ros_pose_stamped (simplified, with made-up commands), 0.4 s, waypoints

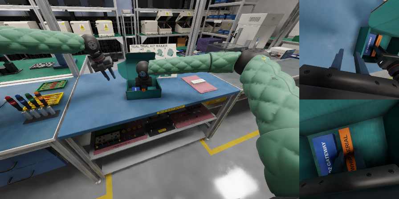R 797 -58 26, 34 -1 -94, -1 -100 0, 26. L 789 149 149, 14 -26 -96, -1 -96 26, 30. Base. Head -8 38. Camera 149 -12 456, 77 -11 -62, -14 -99 0
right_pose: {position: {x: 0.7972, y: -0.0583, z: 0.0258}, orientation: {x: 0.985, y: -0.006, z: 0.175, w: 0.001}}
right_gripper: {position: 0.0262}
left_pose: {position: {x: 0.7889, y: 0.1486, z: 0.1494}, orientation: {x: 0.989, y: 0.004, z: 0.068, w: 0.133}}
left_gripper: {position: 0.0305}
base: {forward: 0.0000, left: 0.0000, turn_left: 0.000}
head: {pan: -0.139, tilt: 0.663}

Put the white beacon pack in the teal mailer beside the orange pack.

right_pose: {position: {x: 0.7972, y: -0.0578, z: 0.0197}, orientation: {x: 0.985, y: -0.006, z: 0.174, w: 0.002}}
right_gripper: {position: 0.0412}
left_pose: {position: {x: 0.7889, y: 0.1491, z: 0.1494}, orientation: {x: 0.989, y: 0.004, z: 0.068, w: 0.133}}
